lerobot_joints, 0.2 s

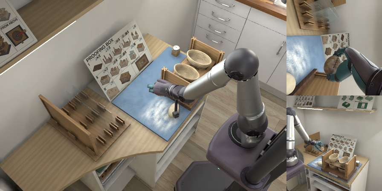R joints -32 23 -19 133 26 -30 -54, 507 39 200, 40 -50 -77, 85 52 10, 67, tips 15 7 124, 24 89 125, 7 89 125, -11 43 56, -22 42 51. Torso joints 813. Base. Camera 37 675 1283, 39 -42 -82, -74 -67 -1
{"j1.pos": -31.9, "j2.pos": 22.8, "j3.pos": -18.8, "j4.pos": 132.6, "j5.pos": 25.8, "j6.pos": -30.2, "j7.pos": -54.4, "grip.pos": 70, "thumb_x.pos": 15.1, "thumb_y.pos": 6.9, "thumb_z.pos": 124.2, "index_x.pos": 23.8, "index_y.pos": 88.8, "index_z.pos": 125.2, "middle_x.pos": 6.7, "middle_y.pos": 88.9, "middle_z.pos": 124.8, "ring_x.pos": -10.5, "ring_y.pos": 43.0, "ring_z.pos": 55.6, "little_x.pos": -22.0, "little_y.pos": 41.6, "little_z.pos": 51.0, "t1.pos": 812.9, "forward.pos": 0.0, "left.pos": 0.0, "turn_left.pos": 0.0}

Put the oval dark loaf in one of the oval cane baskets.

{"j1.pos": -10.9, "j2.pos": 14.0, "j3.pos": -11.0, "j4.pos": 132.1, "j5.pos": -1.6, "j6.pos": -21.3, "j7.pos": -34.3, "grip.pos": 54, "thumb_x.pos": 14.9, "thumb_y.pos": 18.3, "thumb_z.pos": 123.8, "index_x.pos": 23.0, "index_y.pos": 81.2, "index_z.pos": 125.3, "middle_x.pos": 6.6, "middle_y.pos": 84.2, "middle_z.pos": 124.4, "ring_x.pos": -10.7, "ring_y.pos": 43.3, "ring_z.pos": 55.2, "little_x.pos": -21.2, "little_y.pos": 40.7, "little_z.pos": 51.9, "t1.pos": 813.0, "forward.pos": -0.1, "left.pos": -0.1, "turn_left.pos": 0.0}
